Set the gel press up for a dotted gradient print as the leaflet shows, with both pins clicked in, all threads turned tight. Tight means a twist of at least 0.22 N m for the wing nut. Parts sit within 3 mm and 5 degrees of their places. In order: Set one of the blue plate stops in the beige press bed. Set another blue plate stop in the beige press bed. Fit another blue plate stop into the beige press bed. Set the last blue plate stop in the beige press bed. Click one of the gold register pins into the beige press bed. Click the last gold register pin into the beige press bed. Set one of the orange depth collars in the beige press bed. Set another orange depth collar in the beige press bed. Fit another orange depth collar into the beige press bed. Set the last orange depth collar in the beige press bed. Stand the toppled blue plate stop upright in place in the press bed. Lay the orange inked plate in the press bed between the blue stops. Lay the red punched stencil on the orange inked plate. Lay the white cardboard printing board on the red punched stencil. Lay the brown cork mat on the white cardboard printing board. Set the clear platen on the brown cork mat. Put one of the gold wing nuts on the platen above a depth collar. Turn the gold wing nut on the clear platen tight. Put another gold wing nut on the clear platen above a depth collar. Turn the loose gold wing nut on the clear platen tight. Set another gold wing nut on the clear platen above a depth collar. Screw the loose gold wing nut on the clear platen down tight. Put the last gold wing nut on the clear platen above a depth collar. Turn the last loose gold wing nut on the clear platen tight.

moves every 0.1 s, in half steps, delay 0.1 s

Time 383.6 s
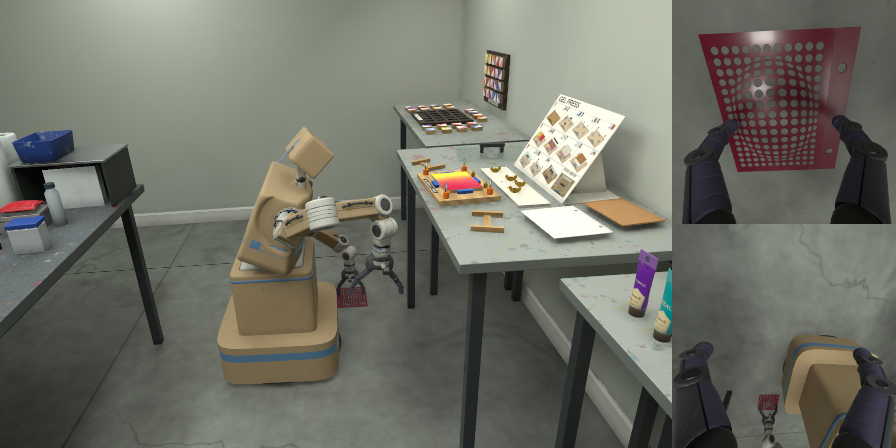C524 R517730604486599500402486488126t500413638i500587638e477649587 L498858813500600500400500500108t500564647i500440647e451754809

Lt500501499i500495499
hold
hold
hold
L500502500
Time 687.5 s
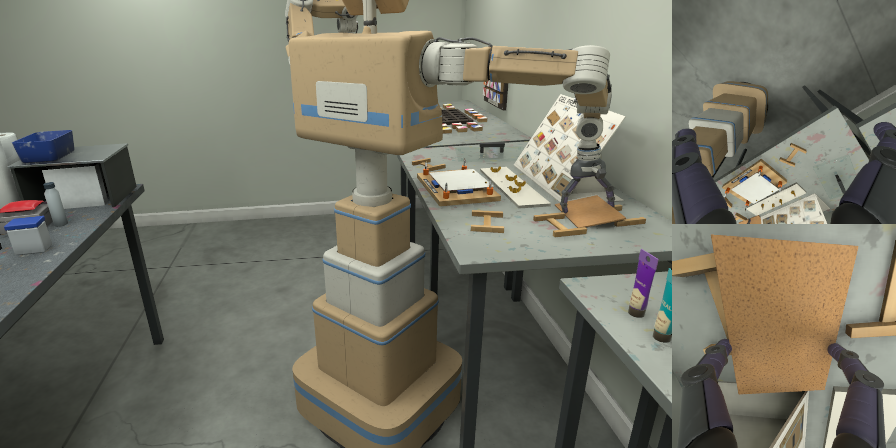C524 R672653582510599499401510506113t500431646i500560647e640552546 L508582761500600500555500583126t500601627i500397629e464506730

Rt500496500i500505500
Rt500490498i500514500
Ri500518497
Rt500496498i500516496
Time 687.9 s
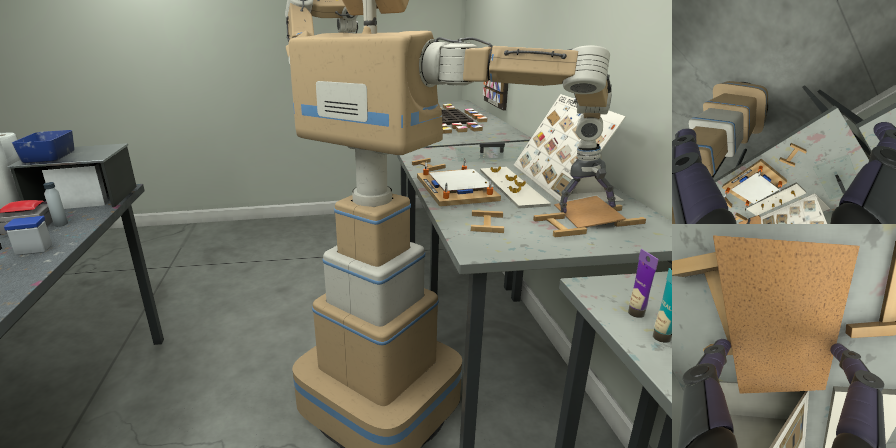C524 R672653582510599499401510506124t500426646i500567647e640552546 L508582761500600500555500583126t500601627i500397629e464506730

Ri500505498
Rt500501500i500499500
hold
hold
Ri500499500
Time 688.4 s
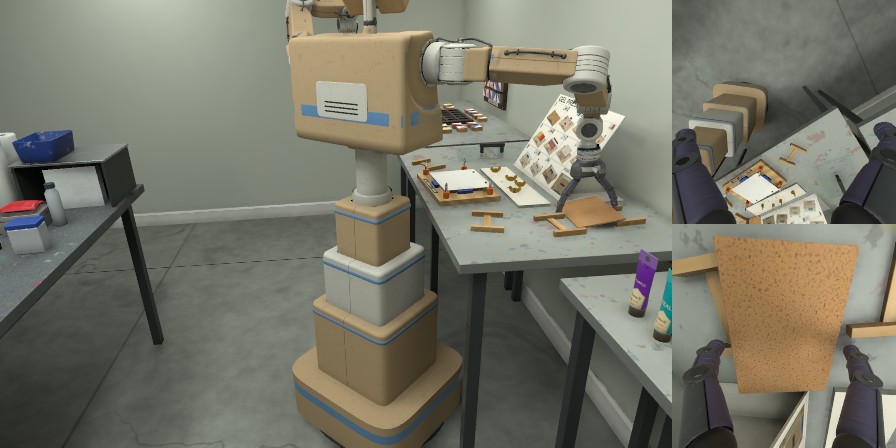C524 R672653582511599499401511506126t500422644i500577645e639552546 L508582761500600500555500583126t500601627i500397629e464506730

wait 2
R497500500500500497500
R497504500500500494500
R497506497
R497504497500500497500
R497496500500500500500
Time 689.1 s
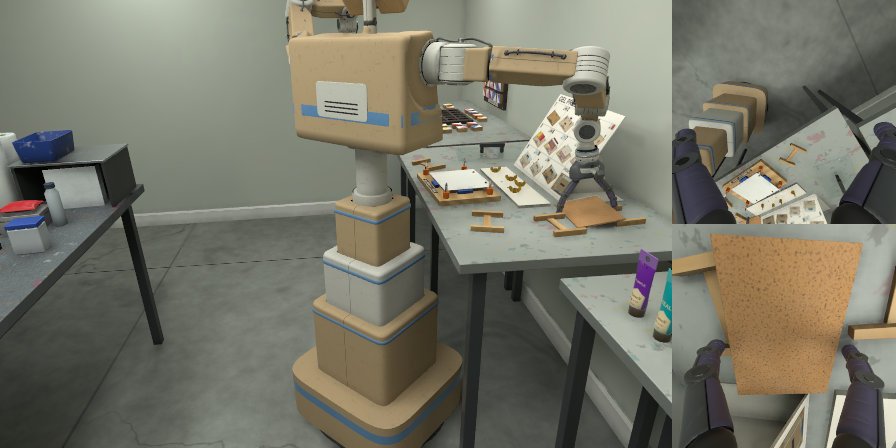C524 R672654582513599499401513506126t500422644i500577645e639552546 L508582761500600500555500583126t500601627i500397629e464506730

hold
hold
R499498499
hold
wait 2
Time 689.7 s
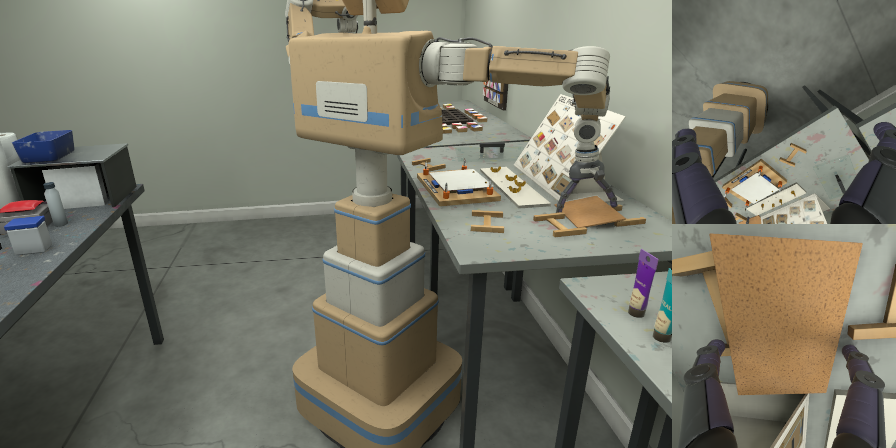C524 R672654582512599499401512506126t500423645i500577645e639552546 L508582761500600500555500583126t500601627i500397629e464506730

hold
Ri500499501
hold
hold
hold
hold
hold
R499498499
hold
hold
R499498499
hold
Ri500498500
R499498499
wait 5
Rt500507501i500491502
hold
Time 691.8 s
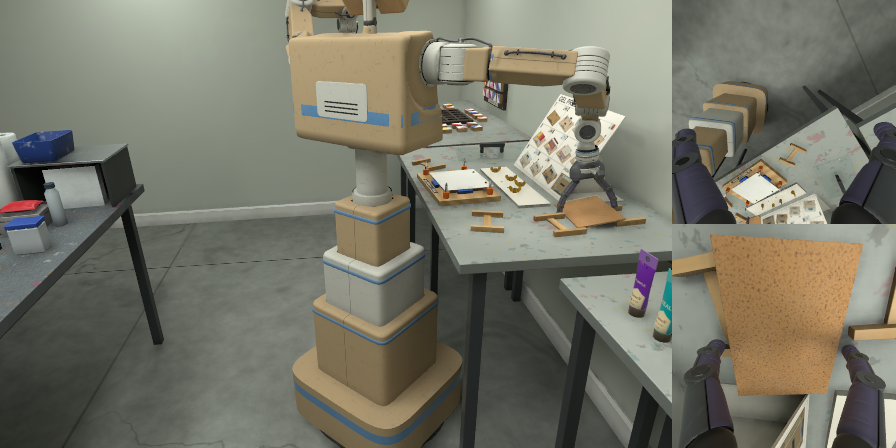C524 R672654582512599499401512506126t500423645i500577645e639552546 L508582761500600500555500583126t500601627i500397629e464506730

Ri500492502
Rt500502501i500494502
Rt500505502i500490503
Ri500489503
hold
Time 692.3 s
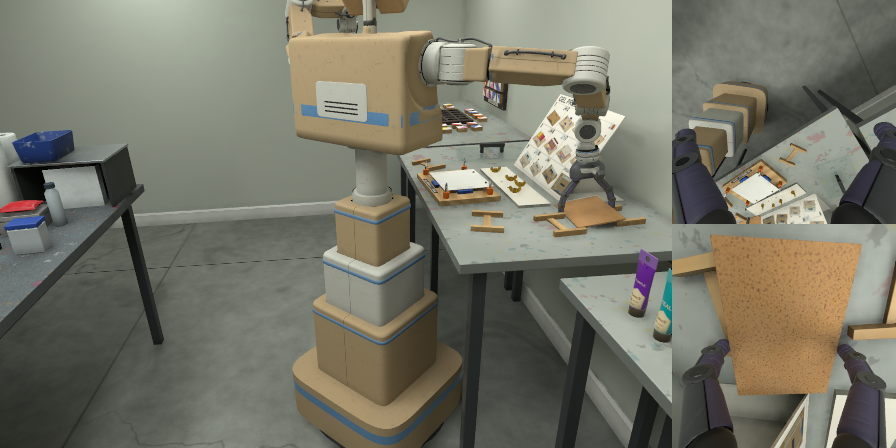C524 R672654582512599499401512506125t500430646i500571646e639552546 L508582761500600500555500583126t500601627i500397629e464506730

hold
hold
Rt500504501
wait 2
R505496494500496494500
R511494488500494492500
R514492485500492489500
R512492487500492489500
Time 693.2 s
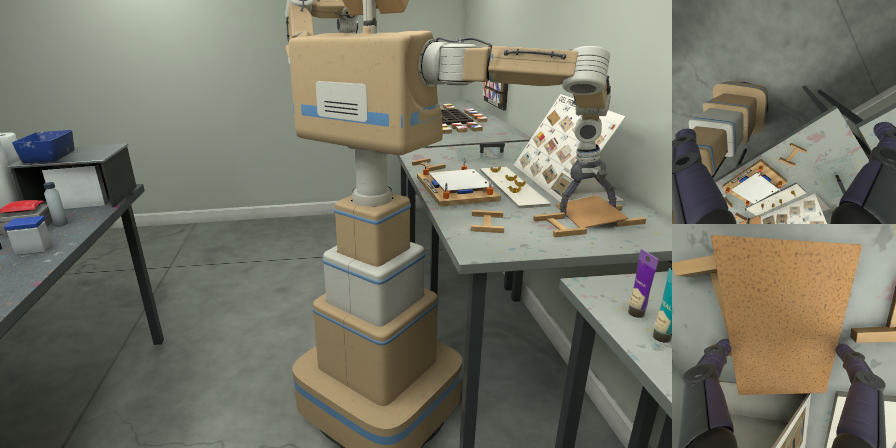C524 R673654581514599499401514504122t500431647i500570646e639552545 L508582761500600500555500583126t500601627i500397629e464506730

R512492487500492489500
R514494485501492490500
R514494485501490490500
R514494485500490492500
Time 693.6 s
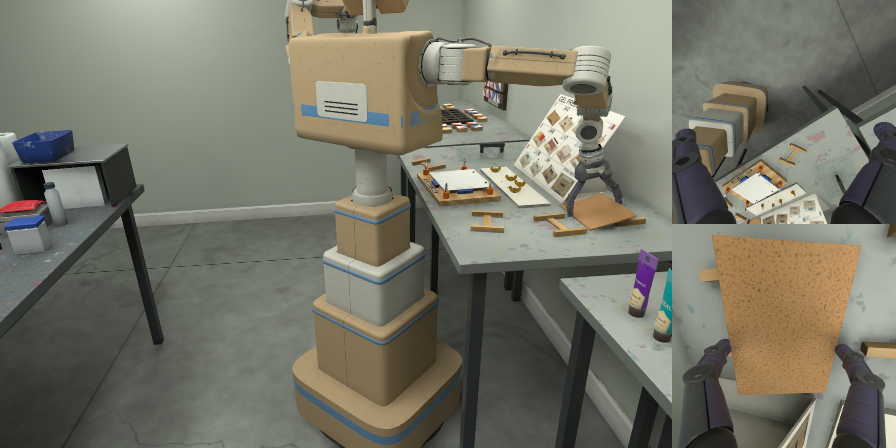C524 R677652578521598500402521498122t500431647i500569646e637551541 L508582761500600500555500583126t500601627i500397629e464506730

R514494485500492492500
R514494485501492490500
R514494485501492493500
R512494487500492494500
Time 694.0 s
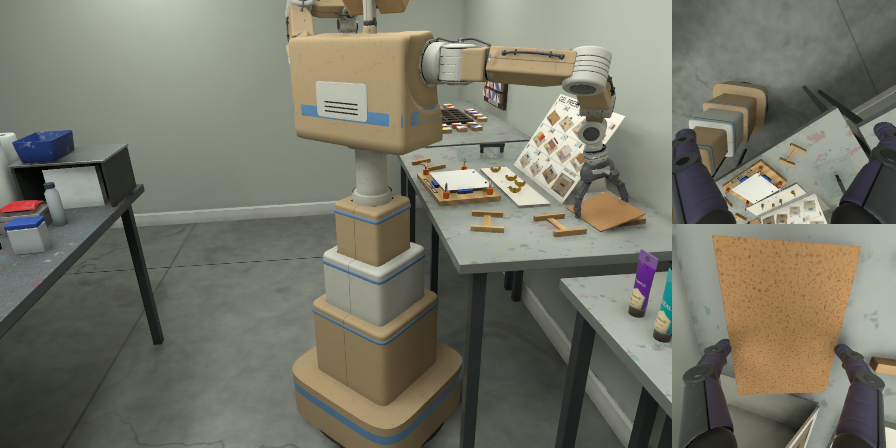C524 R680651576526596502404527492121t500431647i500569646e636551538 L508582761500600500555500583126t500601627i500397629e464506730

R510496493500494500500
R506498497499498507500
R503500500498500511500
R503500500498500511500
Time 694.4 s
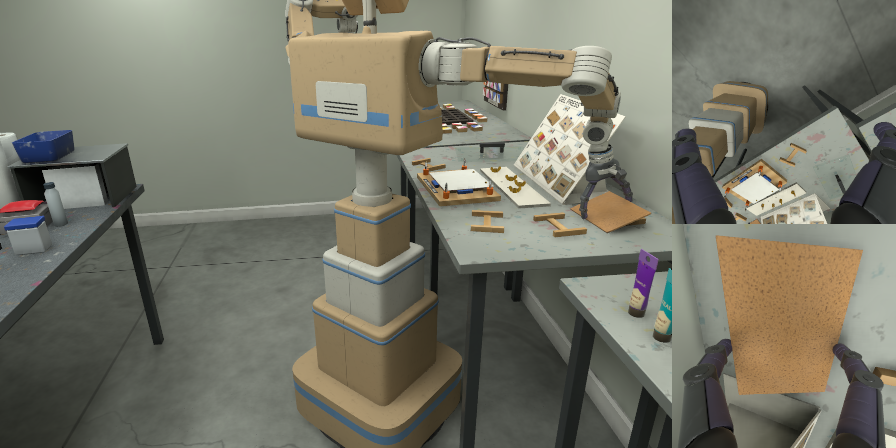C524 R682651574525597503404525488117t500432647i500566647e636551538 L508582761500600500555500583126t500601627i500397629e464506730

R501498499499500510500t500501500i500498500
R500498500499500510500i500499500
R500498500498500511500
R500498500499500513500i500503500
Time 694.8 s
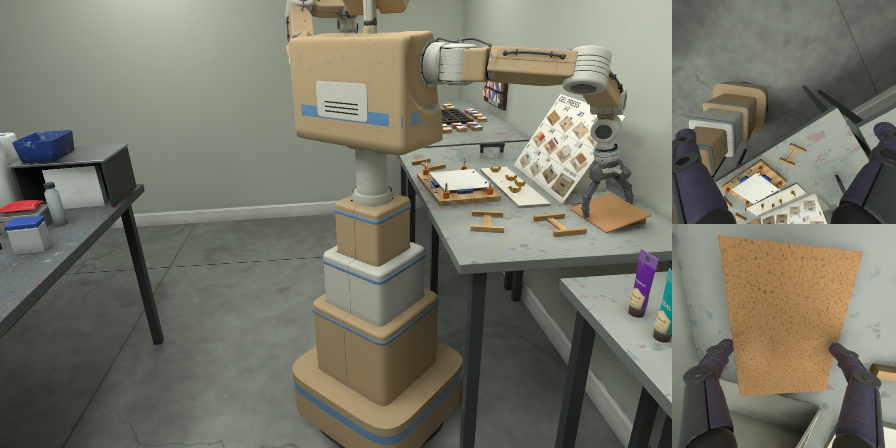C524 R683651574517598502402517488112t500434647i500563648e638551542 L508582761500600500555500583126t500601627i500397629e464506730

R501498499499500513500
R500498500498500511500t500498499i500505499
R500498500498500511500
Rt500498499
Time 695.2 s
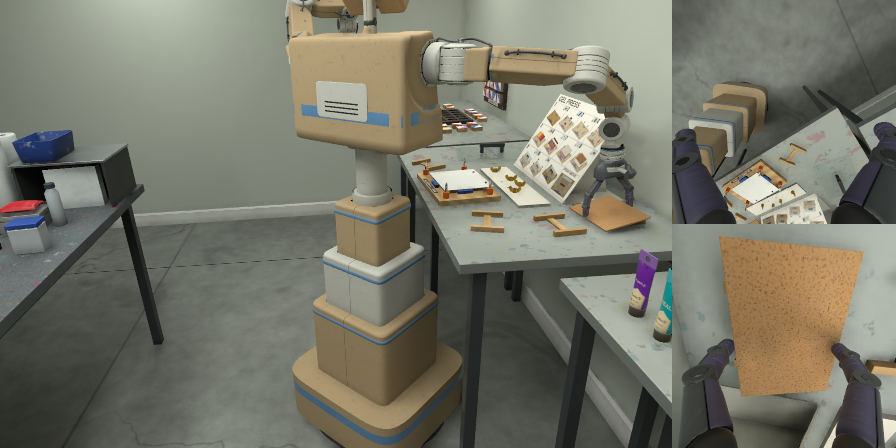C524 R683652574508600501401508488116t500433647i500566648e640552547 L508582761500600500555500583126t500601627i500397629e464506730

hold
hold
hold
hold
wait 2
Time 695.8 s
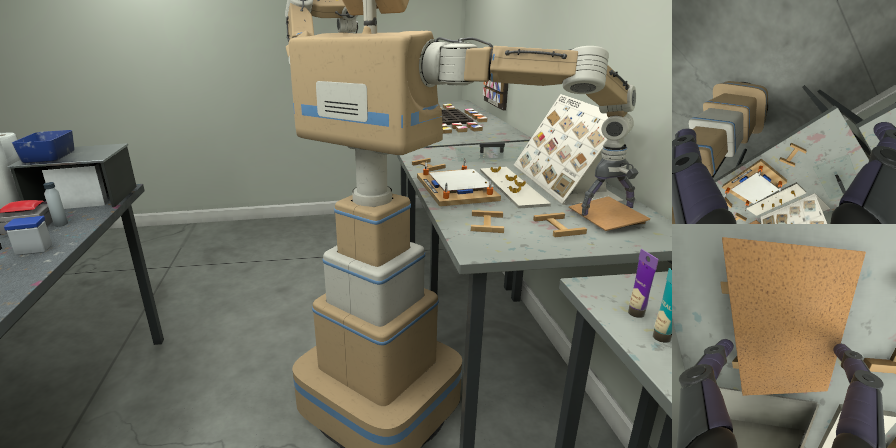C524 R683652574505600500401505488120t500432646i500568647e641552549 L508582761500600500555500583126t500601627i500397629e464506730

hold
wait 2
R497488500t500489497i500512497
R497480500t500487496i500513496
R496474496501500501500
